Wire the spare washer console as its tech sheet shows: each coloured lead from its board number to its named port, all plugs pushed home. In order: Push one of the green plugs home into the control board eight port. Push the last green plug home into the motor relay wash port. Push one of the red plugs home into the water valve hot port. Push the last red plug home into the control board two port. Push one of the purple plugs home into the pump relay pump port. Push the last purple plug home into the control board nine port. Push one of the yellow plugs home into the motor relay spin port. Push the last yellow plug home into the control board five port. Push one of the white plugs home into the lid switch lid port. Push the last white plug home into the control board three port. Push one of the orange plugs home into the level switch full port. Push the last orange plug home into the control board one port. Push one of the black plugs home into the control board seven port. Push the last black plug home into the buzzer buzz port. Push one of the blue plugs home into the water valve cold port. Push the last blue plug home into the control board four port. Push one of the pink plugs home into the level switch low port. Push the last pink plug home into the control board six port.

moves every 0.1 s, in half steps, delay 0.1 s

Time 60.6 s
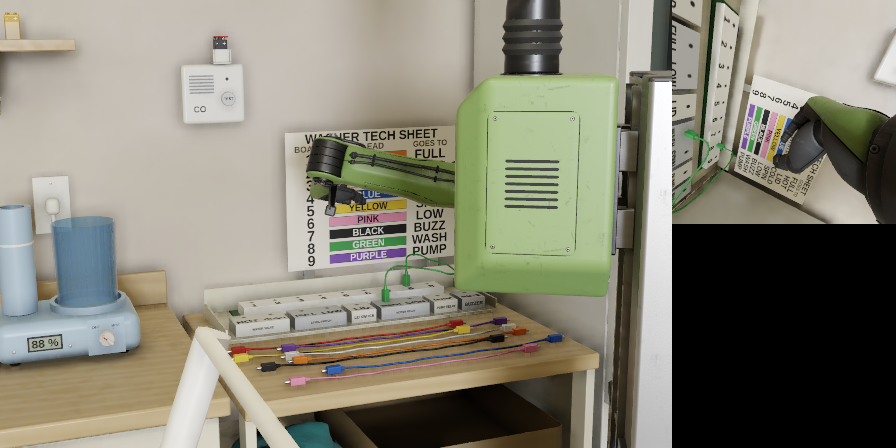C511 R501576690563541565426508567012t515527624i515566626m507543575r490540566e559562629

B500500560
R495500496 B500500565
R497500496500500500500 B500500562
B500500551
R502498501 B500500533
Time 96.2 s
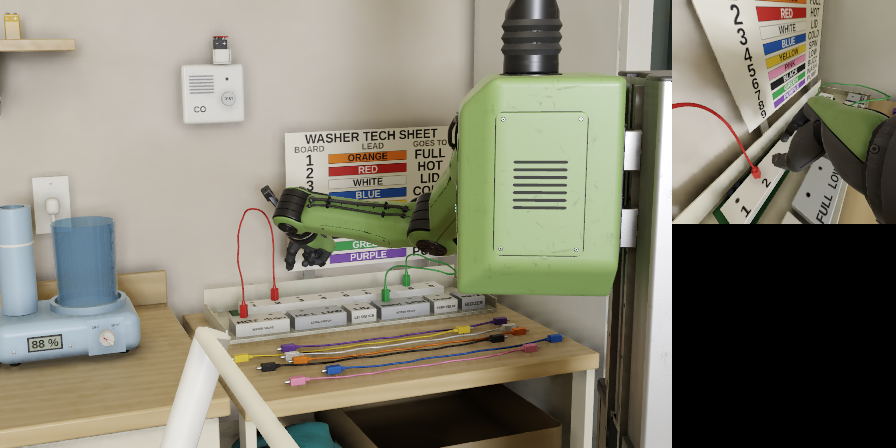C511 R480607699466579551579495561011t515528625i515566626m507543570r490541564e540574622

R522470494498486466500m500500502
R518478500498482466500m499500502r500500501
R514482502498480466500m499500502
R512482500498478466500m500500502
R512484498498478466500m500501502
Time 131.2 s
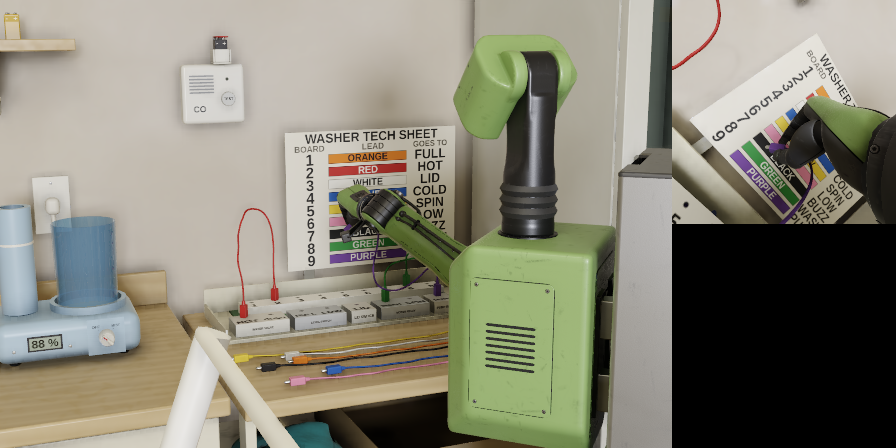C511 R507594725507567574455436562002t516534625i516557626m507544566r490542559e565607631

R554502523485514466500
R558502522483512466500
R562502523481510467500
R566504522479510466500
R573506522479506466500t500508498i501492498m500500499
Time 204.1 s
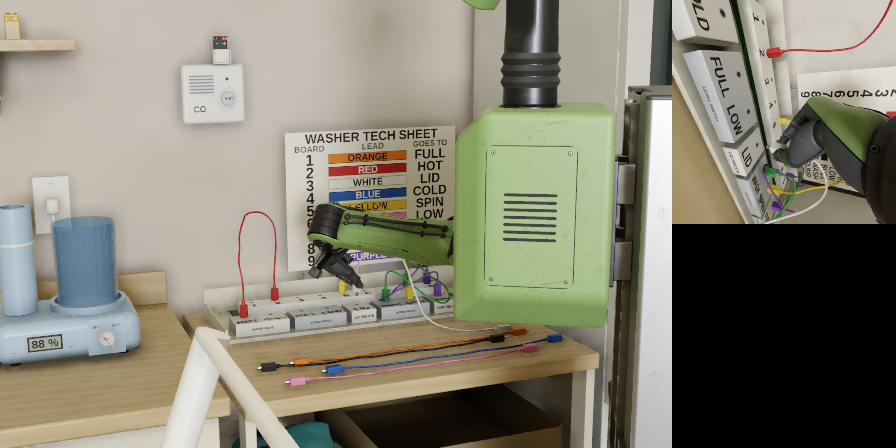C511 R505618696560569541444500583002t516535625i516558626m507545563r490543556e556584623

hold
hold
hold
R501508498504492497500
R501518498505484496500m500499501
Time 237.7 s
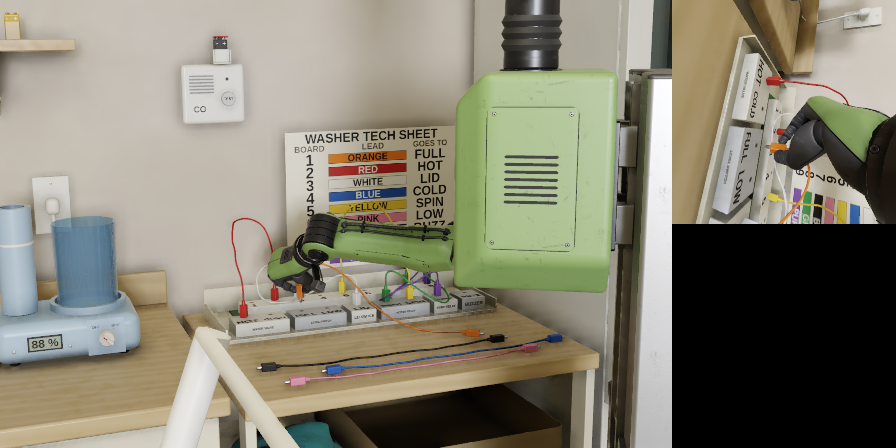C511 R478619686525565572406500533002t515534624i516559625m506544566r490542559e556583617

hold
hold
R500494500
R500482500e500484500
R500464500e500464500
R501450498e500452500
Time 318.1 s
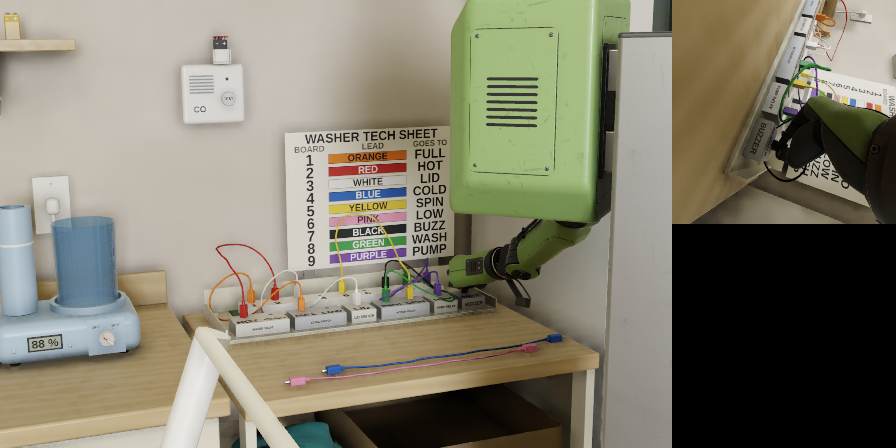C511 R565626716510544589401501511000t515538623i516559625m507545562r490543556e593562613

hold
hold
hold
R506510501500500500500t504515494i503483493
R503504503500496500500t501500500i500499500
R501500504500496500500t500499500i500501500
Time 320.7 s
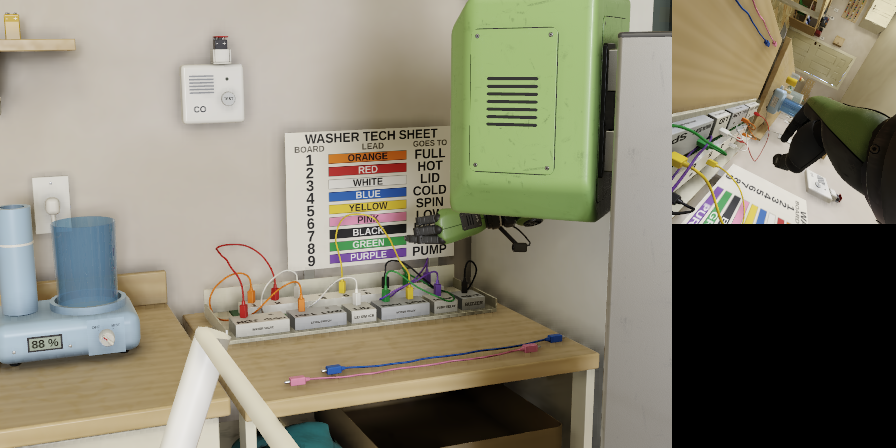C511 R534590682422525557442507419012t514528624i515566626m506543574r490540566e611534621

R467468434502462490500
R473480425498462491500
R481488419496462493500
R488494413494462492500
R493498410491462494500
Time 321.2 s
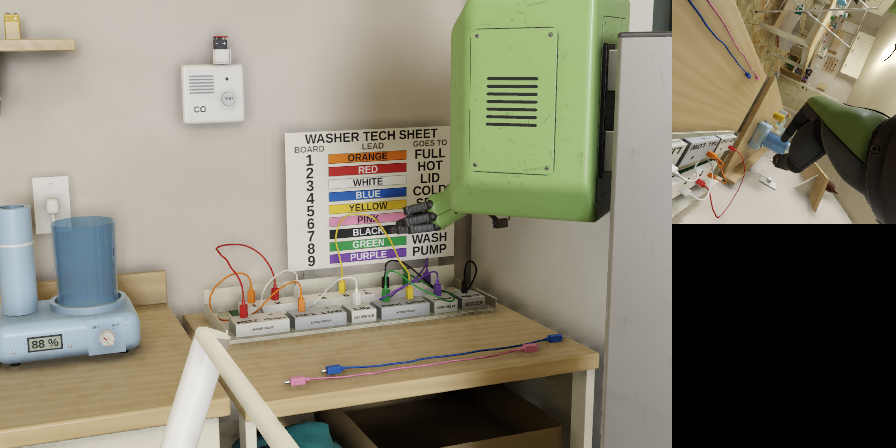C511 R526584663409531529473510404012t514528624i515566626m506543574r490540566e608521625

R501502405489462495500
R507504405487464495500
R509502422487470495500
R508500442488480497500
R506500468494488499500
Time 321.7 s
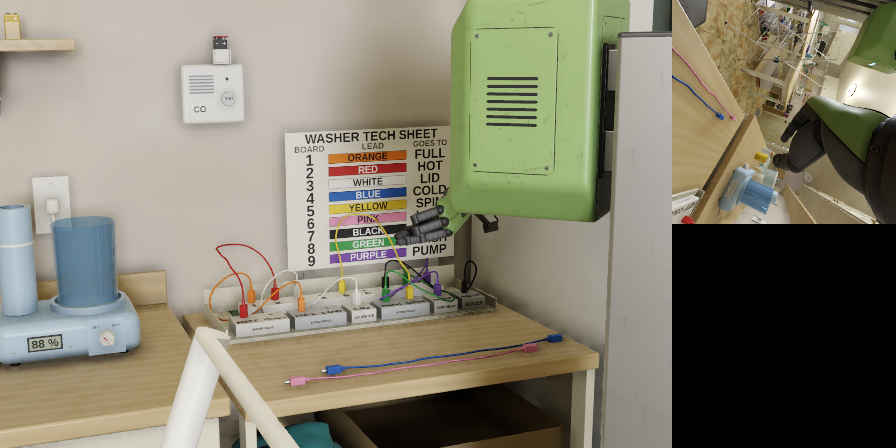C511 R527585640407536498502501400012t514528624i515566626m506543574r490540566e605516628

hold
hold
hold
B500500505
B500500518
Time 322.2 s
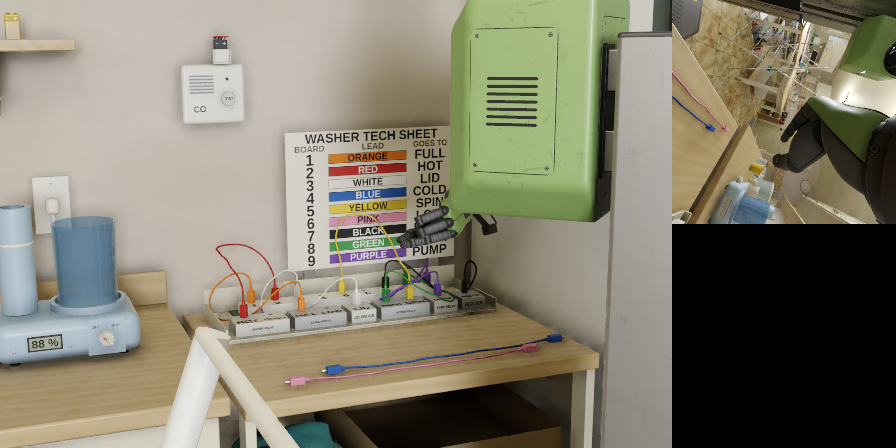C511 R527585637407536494506499400012t514528624i515566626m506543574r490540566e604515628

R498500500 B500500537
R496500499 B500500554
R494500498 B500500563
B500500563
R499498497 B500500555
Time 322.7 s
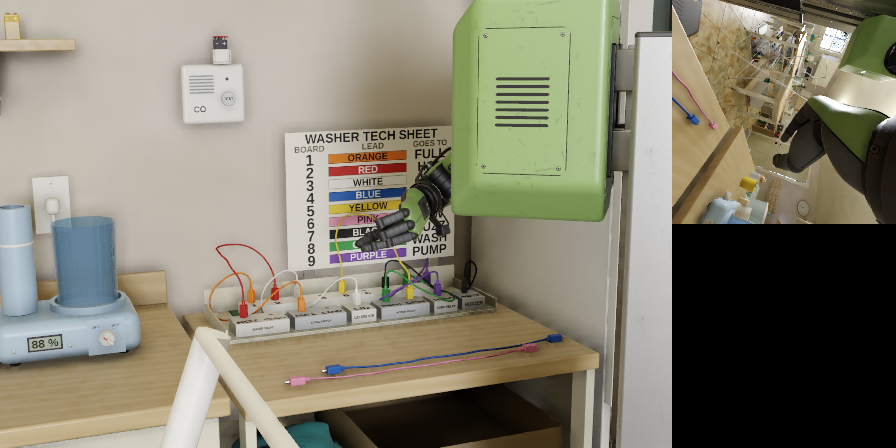C511 R503585628410537477524499403012t514528624i515566626m506543574r490540566e582515633

B500500540
B500500521
R504500502
hold
hold
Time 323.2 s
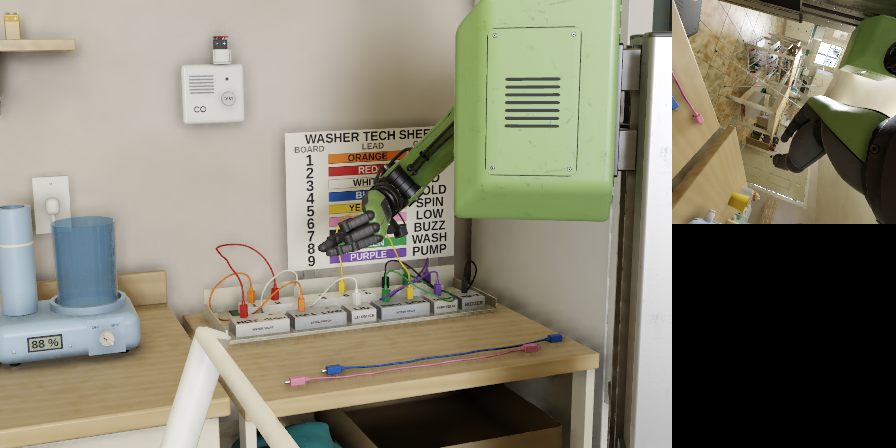C511 R494585623412536470532499405012t514528624i515566626m506543574r490540566e572515634

hold
hold
hold
R500504500
R500514500e500514500
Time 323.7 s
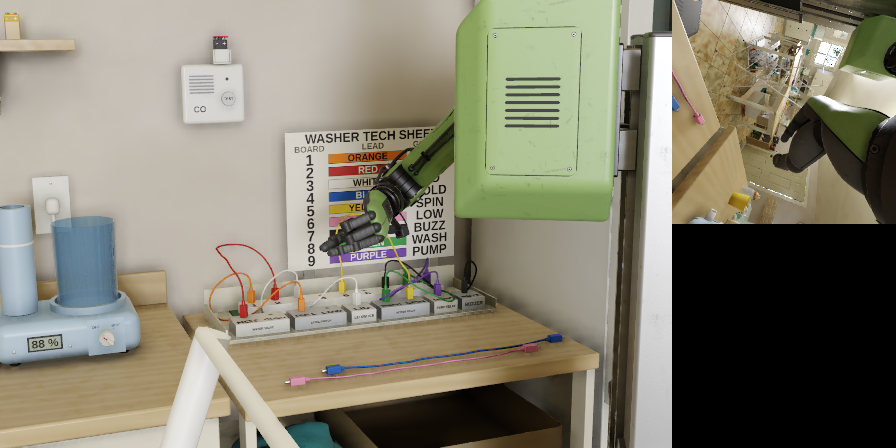C511 R495585623412536470531499405012t514528624i515566626m506543574r490540566e572515634

R500528500e500528500
R500540500e500540500
R498550499e500546500
R498560499e503550499
R498558499e503548499
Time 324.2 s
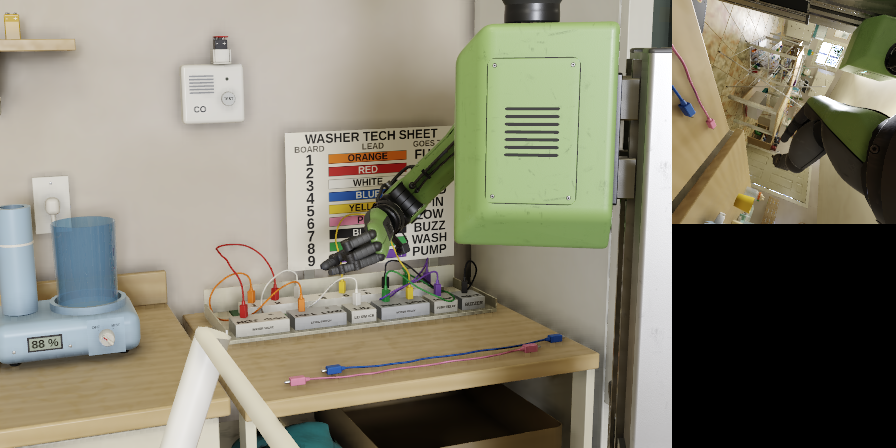C511 R495596623412537471531500405012t514528624i515566626m506543574r490540566e572525634

R499550502e500548500
R497548501e500546500
R497548501e500546500
R497550501e500546500
R497550501e500546500
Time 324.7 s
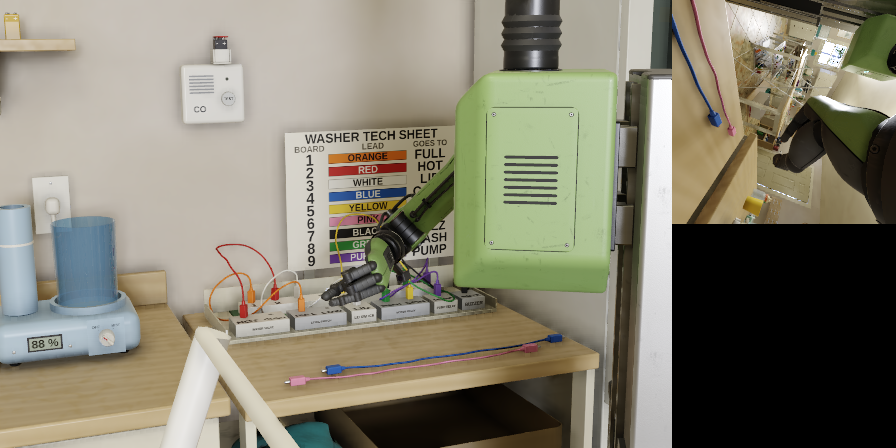C511 R495609623411537472531500405012t514528624i515566626m506543574r490540566e572538634

R497550501e500546500
R497550501e500546500
R499550502e500546500
R497548501e500546500
R497540501e497546501
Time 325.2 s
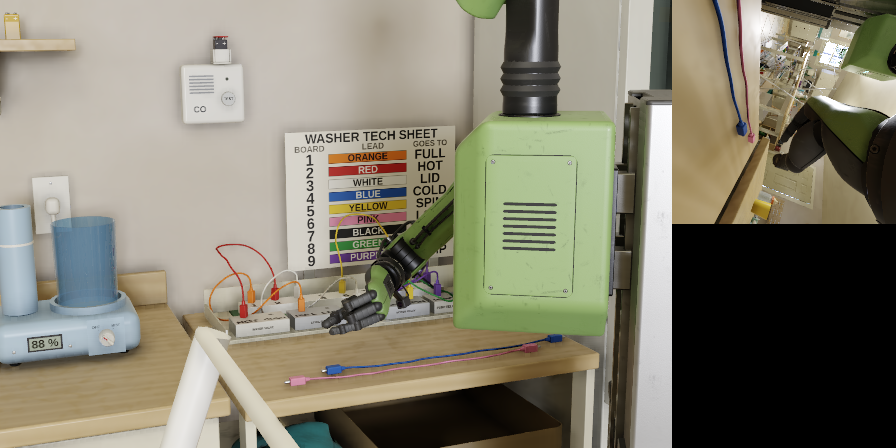C511 R495621623412537472531500405012t514528624i515566626m506543574r490540566e572551634

R497528501e497536501
hold
hold
hold
hold
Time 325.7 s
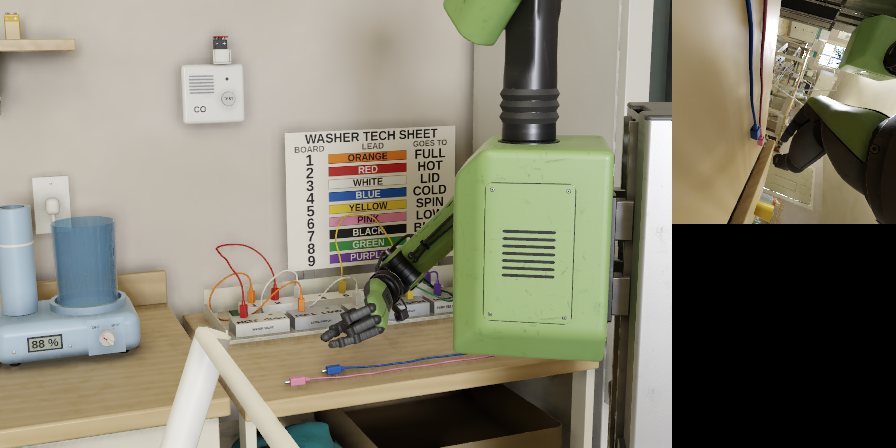C511 R494625623412536470531499405012t514528624i515566626m506543574r490540566e572555634

hold
R500512491505496487500
R500522484507494474500
R497522485508494473500
R497516494507498479500
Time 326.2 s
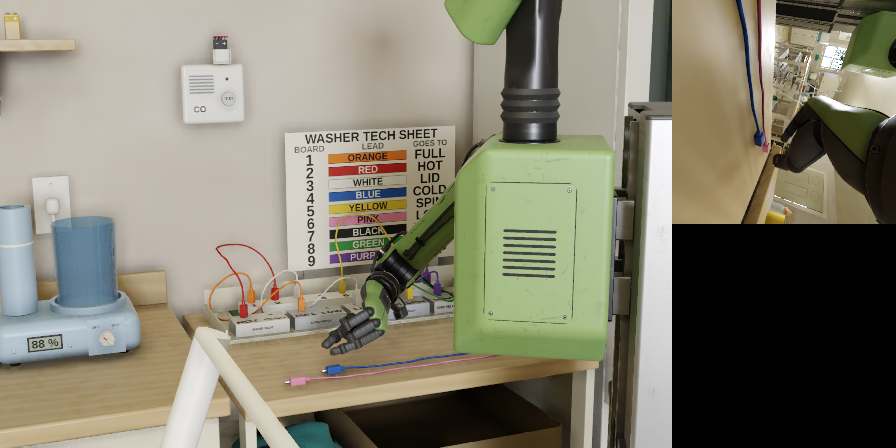C511 R495628621418549470534499406012t514528624i515566626m506543574r490540566e567550635

hold
hold
R502500501
hold
hold
hold
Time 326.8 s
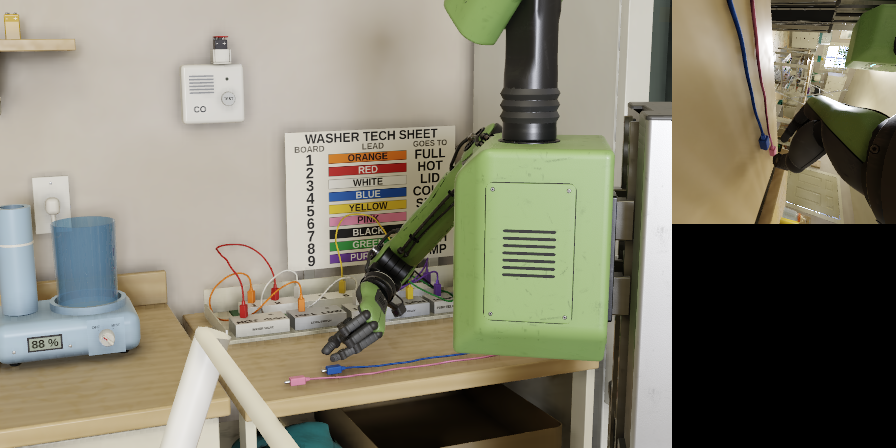C511 R495630621421553470534499406012t514528624i515566626m506543574r490540566e565549636

hold
R504510500503500495500
R508522502507502492500
R508526502508500486500
R506524501508500481500
R502518501505500482500
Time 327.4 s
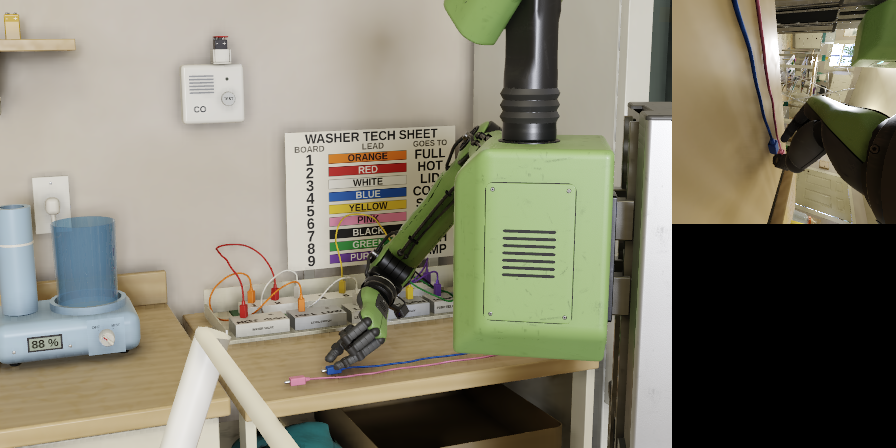C511 R496635622426561473534500406012t514528624i515566626m506543574r490540566e561547636

R500512500504500489500
R500504500503500495500
hold
Rt501500500
hold
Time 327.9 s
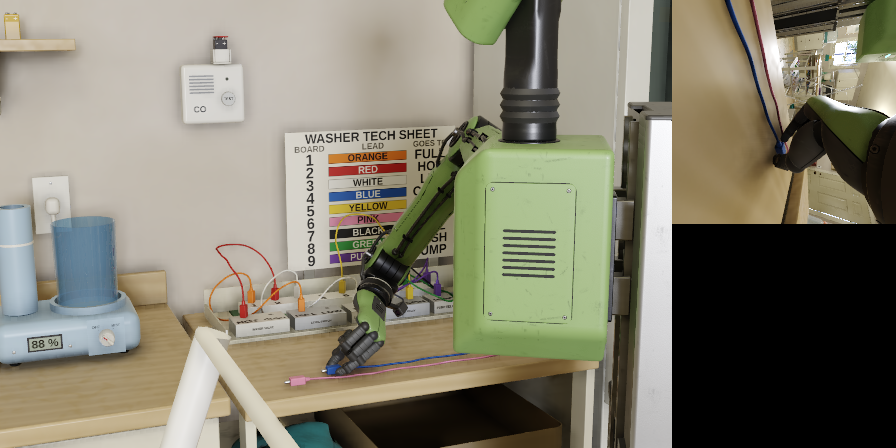C511 R497636622429566475534500406012t514528624i515566626m506543574r490540566e559545636

Rt501504500i501495500
Rt501505500i501494500
Ri501493500
Rt500504500i501493499
Rt500504500i501493499
Rt500504500i501493500
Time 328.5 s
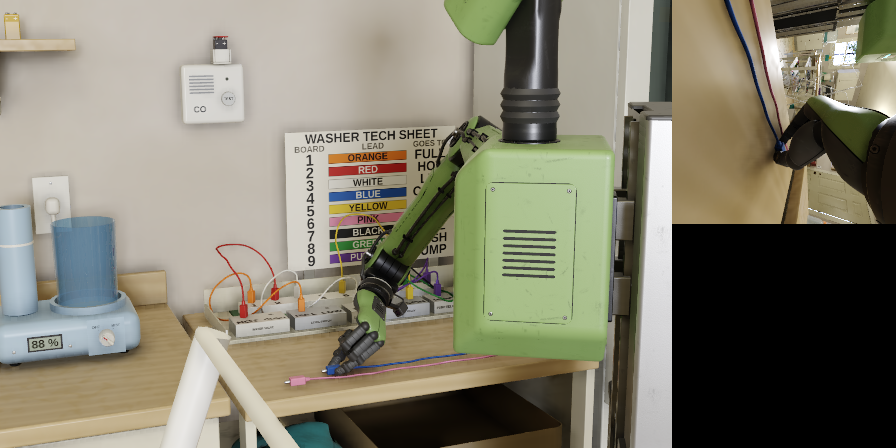C511 R497636622429566475534500406003t515533624i516560626m506543574r490540566e559545636

Rt500500499i500497500
Rt500504499i501495498m500500499
Rt501509497i502491496m500500497r500500497
Rt501512496i502488495
Rm500500497r500500497
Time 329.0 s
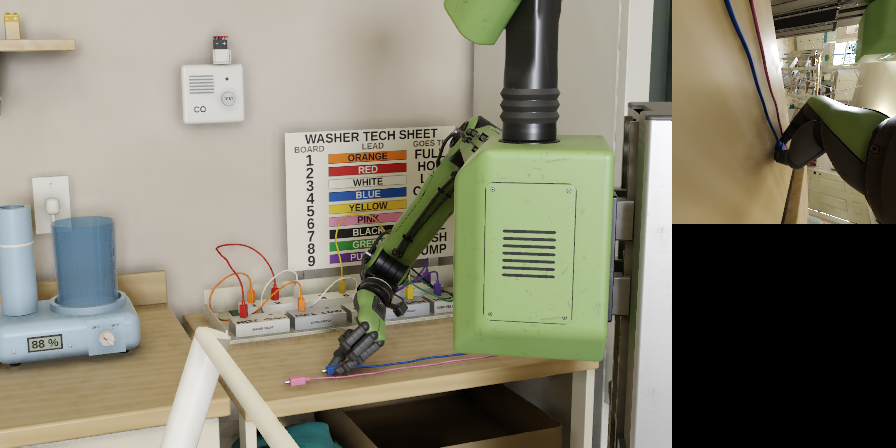C511 R497636622429566475534500406001t515535624i516558626m506544572r490541563e559545636

Rt501511497i502488496m500500497r500500497
Rt501509498i502489497m500500497
Rt501510497i502488496m500500497r500500497
Rt501511497m500500497r500501497
Rm500500497
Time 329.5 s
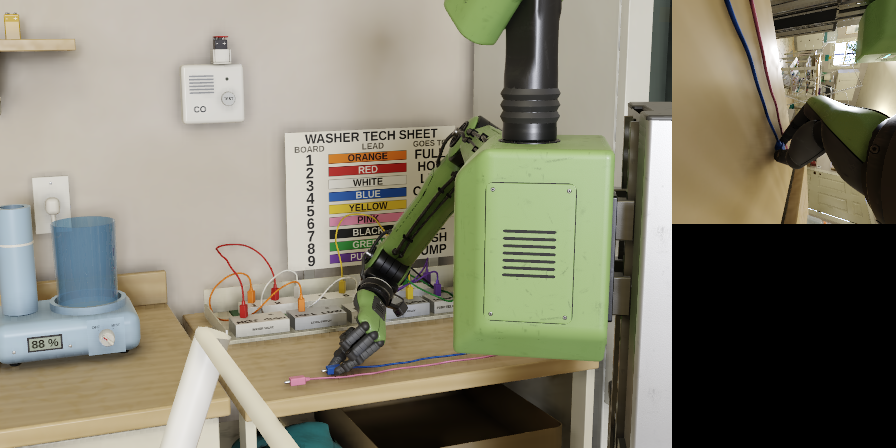C511 R497636622429566475534500406001t515535624i516558626m506544568r490541559e559545636

R500498500500500500500m500500497r500501497
R499494502496500503500
R499488502493498508500t501509497i501490496m500500497r500501498
R502482501493498512500t501506498i501494498m500501498
R502474501490498518500t501505499i501495499m500501500r500500501
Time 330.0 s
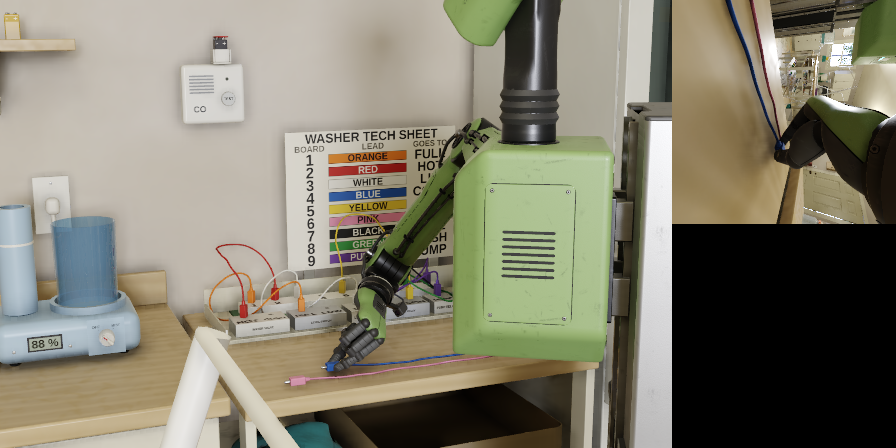C511 R497634622426562472534498406001t515534624i516557625m506544564r490542556e561547636

R499466502489500521500m500500502r500500502
R489462508482510520500r500500503
R478458515480520516500m500499502r500500502
R466462520477526508500
R458466523479530500500m500500501
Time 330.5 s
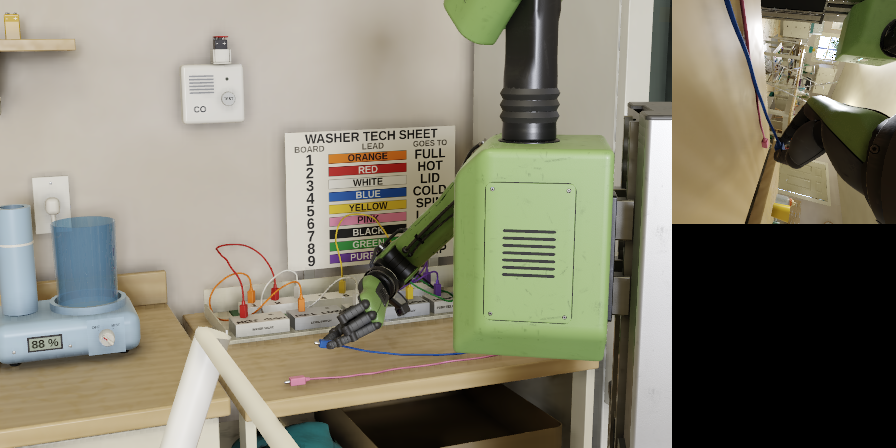C511 R492624625415546473524489404002t515534625i516558626m506544566r490542559e571554635

R453468524478532495500
R450468525479532493500
R449468527476532494500t501506498
R448466529476532494500
R447466530476532494500t501507498i501493497
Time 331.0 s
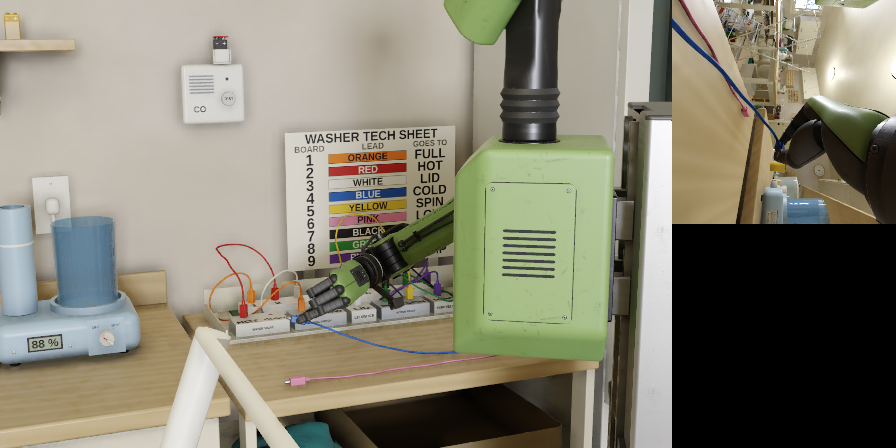C511 R479615632413547488496469405002t515534624i516558626m506544567r490542559e575562633

R447464530475532496500t501506499i501494498m500500499r500500499
R449464531475530496500t501507498i501493497
R451462532475530496500t501508497i501492497m500500498
R453462531475530496500t501510497i501491497m500501498r500501499
R453464531474530497500t501508498i501492498
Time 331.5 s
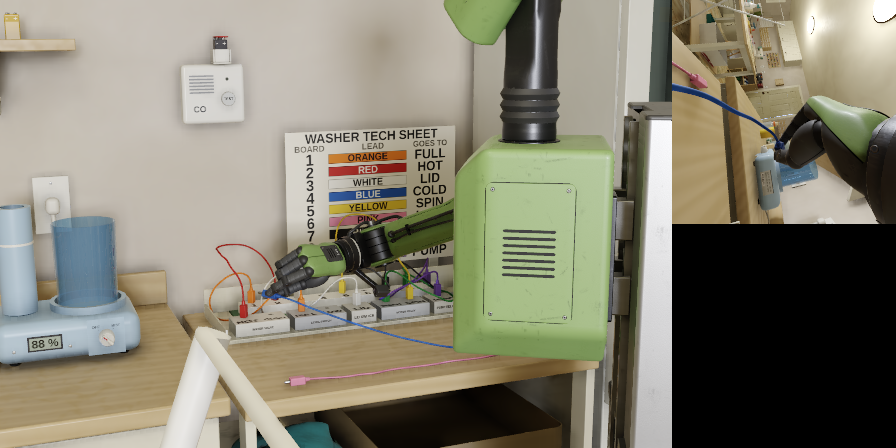C511 R467606641414551501469450419002t515534624i516558625m507544565r490542558e574567632

R456466531474530497500t501509497i501491497m500501498r500501498
R460468531473530499500t501508498i501492498m500500499
R463470530473530499500t501509497i501491497
R465474531473530499500t501511497i501490497
R468476530475528500500t501507498i501493498
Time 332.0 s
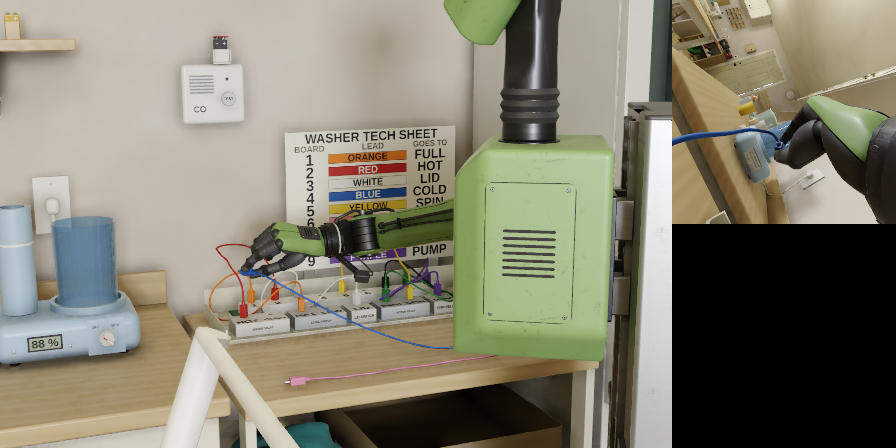C511 R457598649417554511450434444002t515534624i516557626m507545563r490543556e572571632

R471478528473528499500t501505499i501495499m500499501r500499501
R474482527473528499500i501495498m500499502r500499502
R476484528474530502500r500499503
R478486527474530502500m500500502
R481488526472530501500
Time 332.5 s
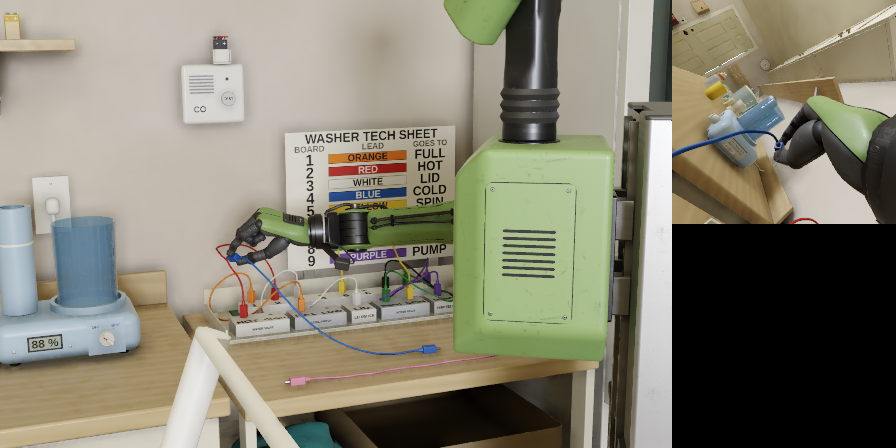C511 R450593657420558518439424476002t515533624i516558625m507544566r490542559e570575631

R484492525474528502500
R487494525474530502500
R489496524474530502500
R491496525473530504500
R496498525475530504500
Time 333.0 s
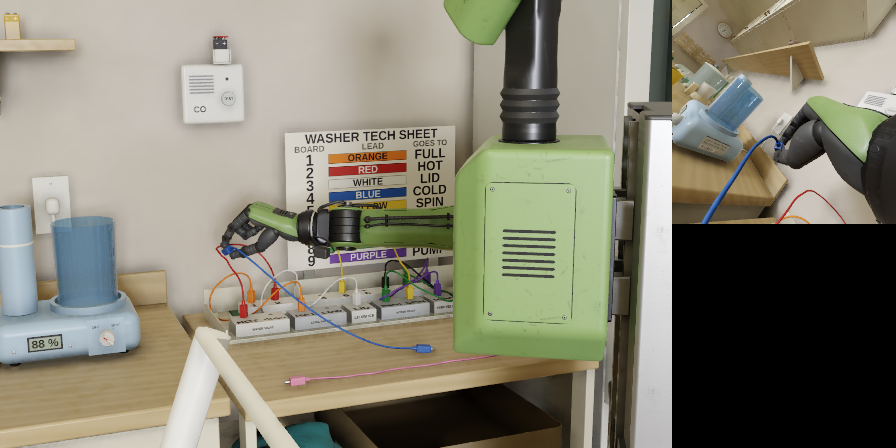C511 R448592664425562524439422511002t515533624i516558625m507544566r490542559e568579630

R496498523475530504500
R501500523475528504500
R502502522475528504500
R505502521475530504500
R507502520475532504500
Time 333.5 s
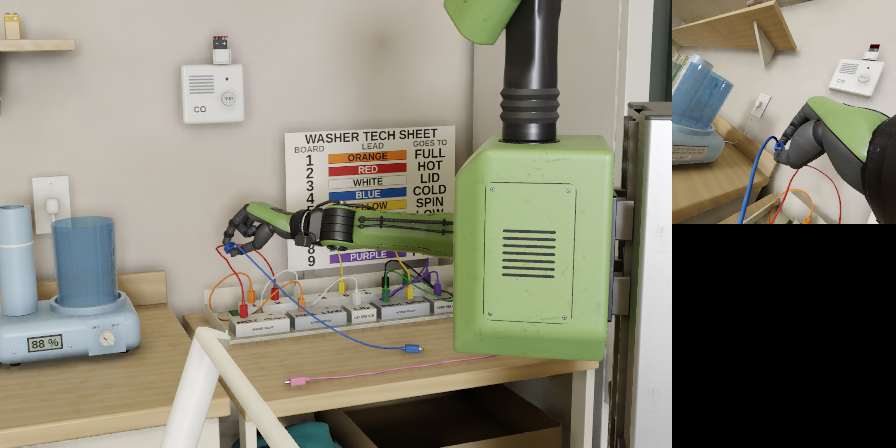C511 R448592670429565528449426544002t515533624i516558625m507544566r490542559e566583628

R507504520476530507500
R508502518476530507500
R511504517476530507500
R514504517476530507500
R514504517477530508500
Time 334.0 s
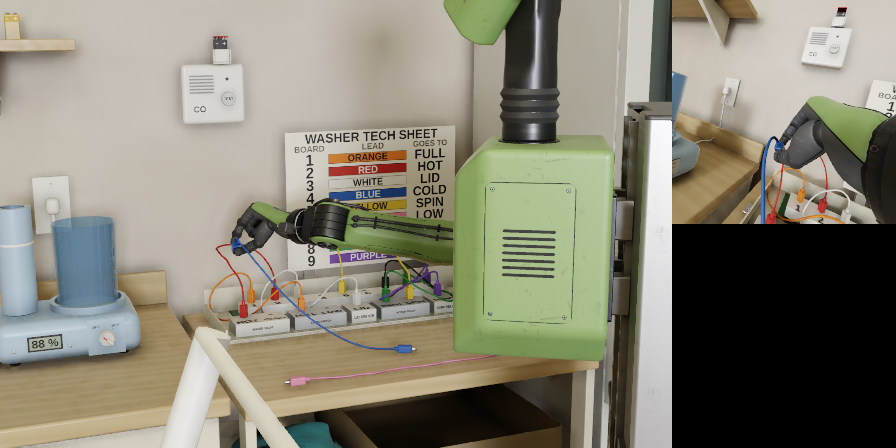C511 R451594675433568532469437571002t515533624i516558625m507544566r490542559e563587627

R514504517477530508500
R515502515477530508500
R517504514476532510500
R518502512476532510500
R518502512478530511500
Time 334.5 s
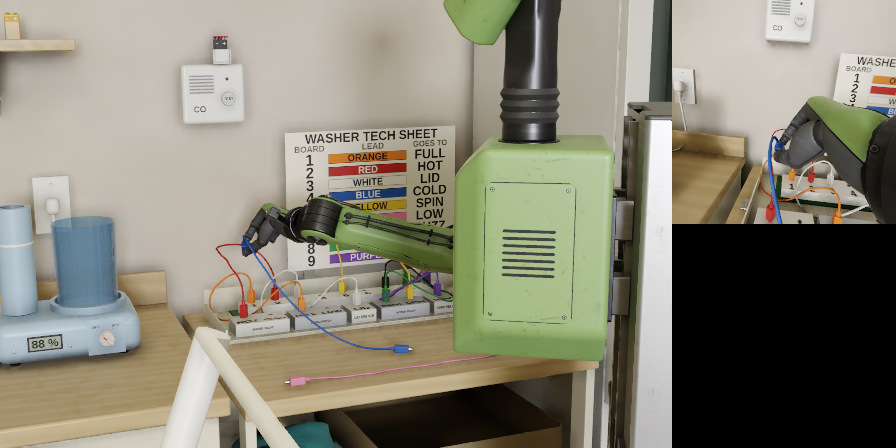C511 R455595679437569535496452588002t515534624i516558625m507544566r490542559e558591625

R518504512479530509500
R518504512479532509500
R519504511478532511500
R519504511478532511500
R520504509479532509500
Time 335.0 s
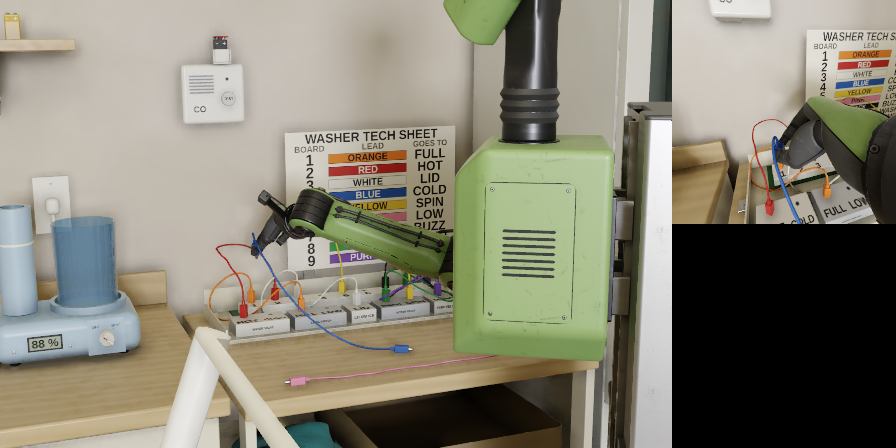C511 R460596682440571538525471593002t515534624i516558625m507544566r490542559e552593624

R520502509479532509500
R520502509479532509500
R520504509479532509500
R521512507479532509500
R519528506480530507500
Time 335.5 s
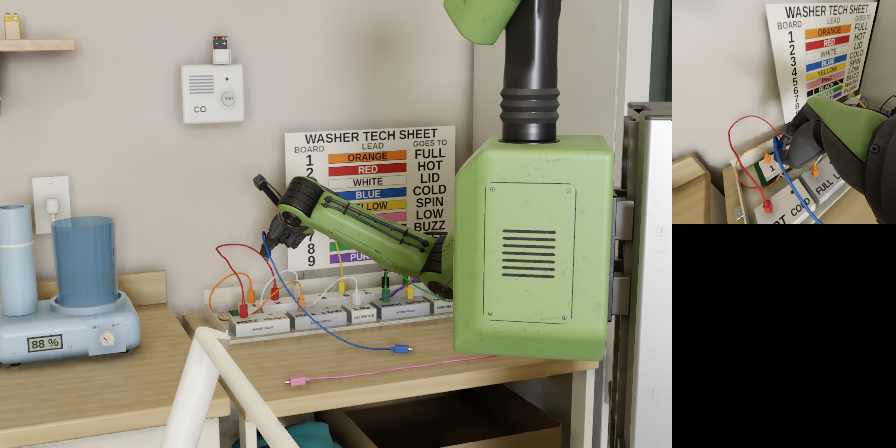C511 R465598684445573540552492585002t515534624i516558625m507544566r490542559e544594622

R515562506485518506500
R509588505492504502500
R506590501497496501500
R504566500498494499500
R501534498
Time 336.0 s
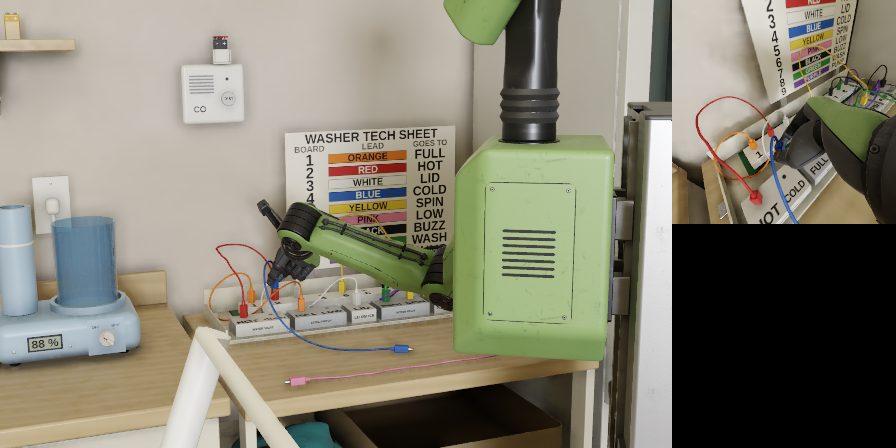C511 R468616685446575538557500582002t515534624i516558625m507544566r490542559e546599619

hold
R498500499
hold
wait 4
R493508492499498502500
R489518483497496505500
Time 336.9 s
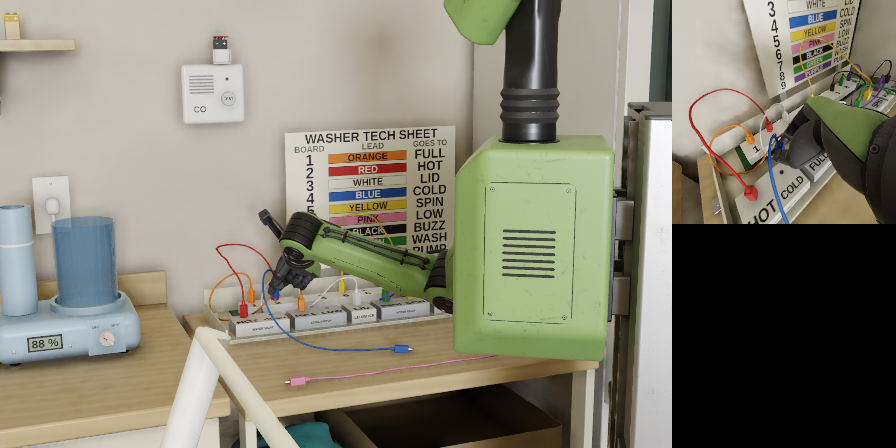C511 R467618685445575537556500583002t515534624i516558625m507544566r490542559e546600619

R489524483498496504500
R492522486499494502500t501506498i500496499m500500501
R495518493500494500500
R497512496
R500508500
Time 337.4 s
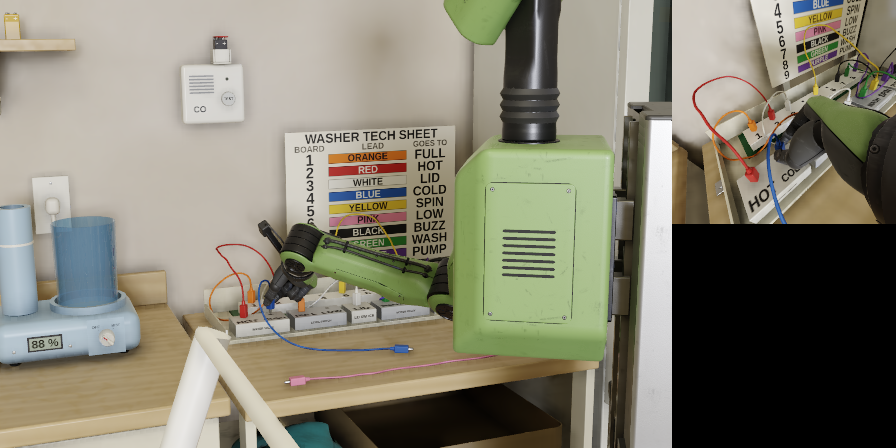C511 R465623682442575534552502585002t516535624i516559626m507544567r490542559e548602617

R500508500
R500506500
hold
Rt500506499i501493498m500500499
Rt500507498i501492497r500500499
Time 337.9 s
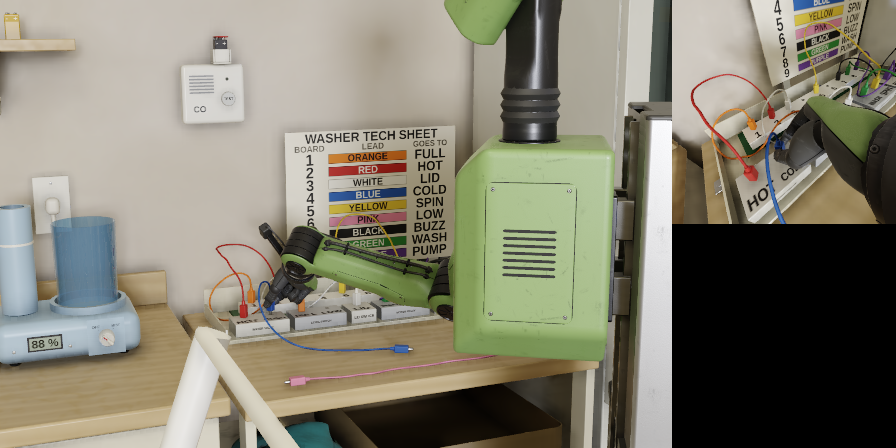C511 R465624682442574534552502585001t516535624i516559626m507544567r490542559e548602617

R500504500t501511497i502488496m500500498
R500508500500498500500t502520493i504480492m500500499
R500512500t503531486i506470485
R500514500500498500500t504533484i506468483m500500499r500500499
R500514500i504468482m500501498r500501498
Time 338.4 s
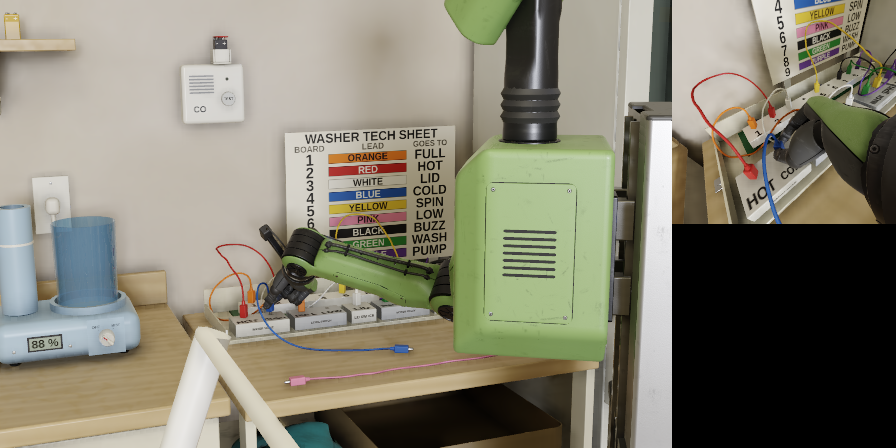C511 R465625681441574533551502586000t516536624i517557625m507544565r490542558e548603617

hold
R500512500499498497500
Rm500500499
hold
R500512500
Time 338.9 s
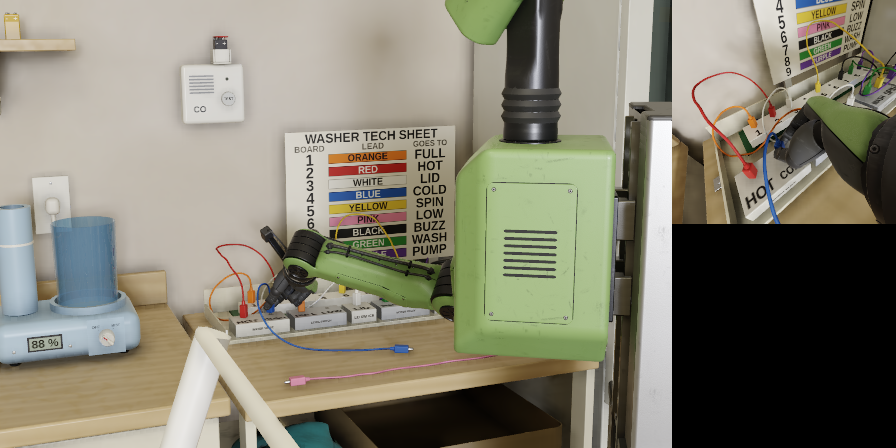C511 R465625681441574533550501587000t517536624i516557625m507545563r490543556e549603617

R501516498
R501520498498498499500
R501522498
R498520499
R496518500498498499500
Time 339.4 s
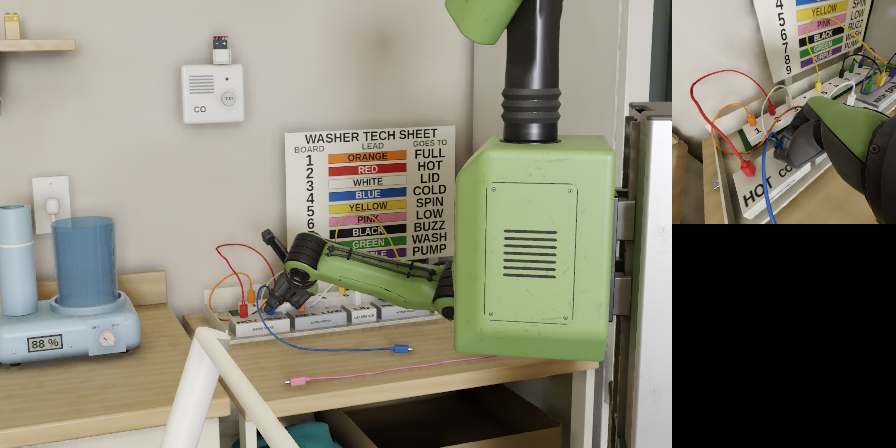C511 R465626681441574532549501587000t517536624i516557625m507545563r490543556e549603616

R494518503
R495516502
R497516501t502532484
hold
hold
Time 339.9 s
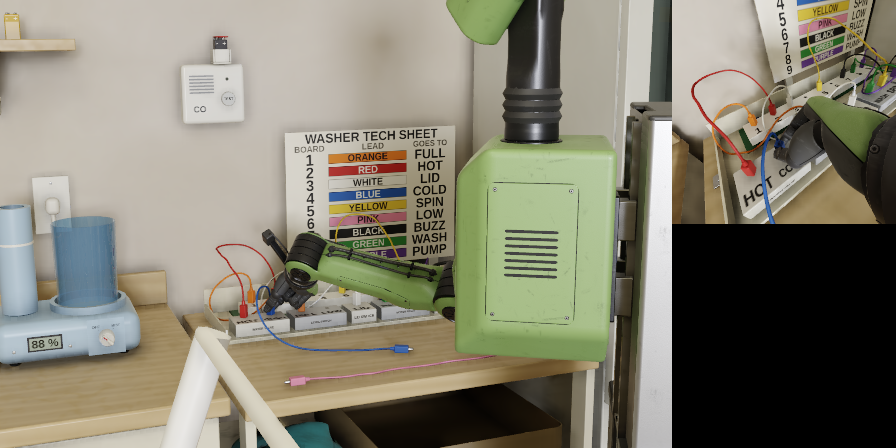C511 R465626681440573532549501587000t517536624i516557625m507545563r490543556e549603616

R497510501t501517494i503482493
R497504501498502499500t501500500i500499500
R496500503t500498500i500501500
R497494501498502499500t500497500i499502500
R506484497501506498500t500497500i499503500
R517472489501510498500t500494500i500506500m500500502r500499502
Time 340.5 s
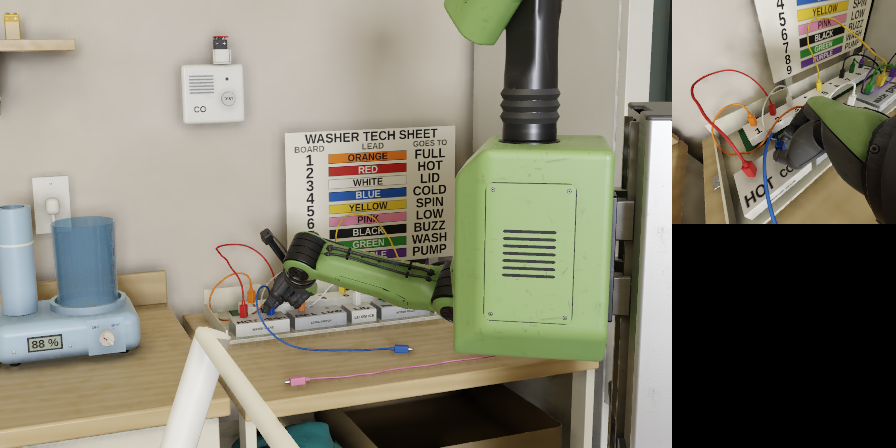C511 R465626681441574533550502586004t516533624i516560626m507545563r490543556e549603617

R528462481501514498500i500506499m500501504r500499505
R536452476503518499500t499497500i500504499m500499504r500499505
R545440472504522497500i499501500m499498507r500499506
R549434470504524497500r500499505
R542442473503522499500m500501504r500499504
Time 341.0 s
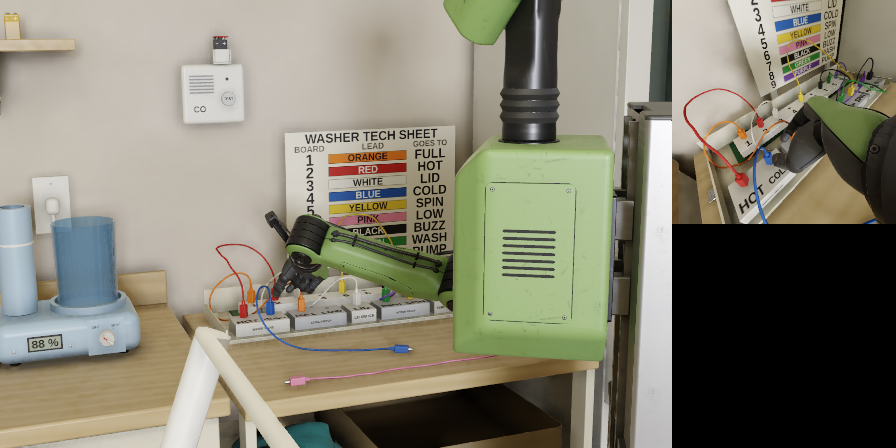C511 R474614676448574542563499578011t516528624i515566625m506543569r490541563e553598620

R532458479501518498500m500500502r500499502
R517478489m500500502
Rm500500502
Rm500500502
hold
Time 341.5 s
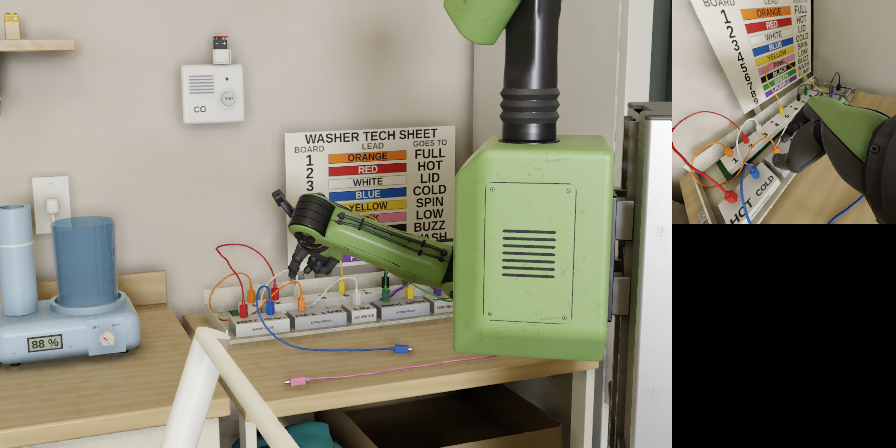C511 R480606673453574548570498571011t516528624i515566626m506543574r490540566e553596622

R500498500
R500494500
R500484500e500484500
R500472500e503470499
R501460498e503458499
R501452498e500454500
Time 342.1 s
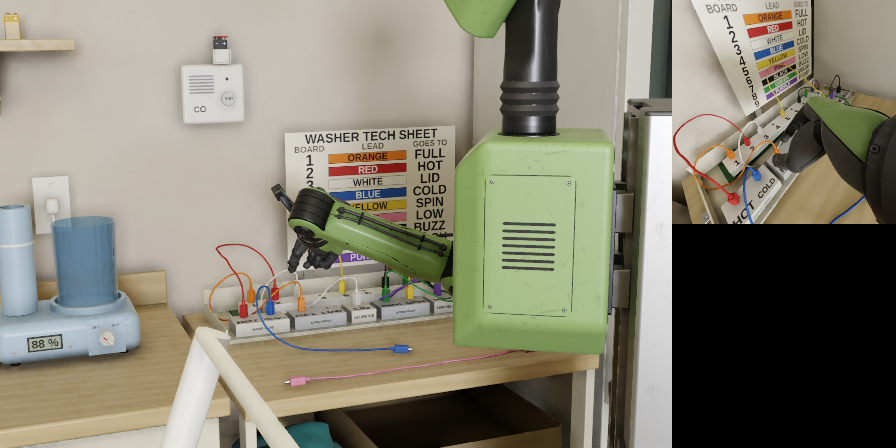C511 R480602673453574548570498571011t516528624i515566626m506543574r490540566e553591622

R501442498e496450503
R500440500e496450503
R500448500e499452502
R502452501e500452500
R502454501e502454501
